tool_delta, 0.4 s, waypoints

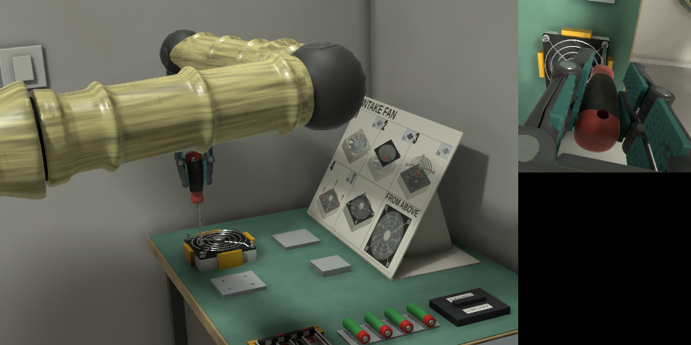R -147 429 1482, 1 100 2, -98 1 -18, 31. Base. Camera 631, -2 28 96, 100 6 0

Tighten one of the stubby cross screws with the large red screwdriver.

R501502504499502595469 B500500500
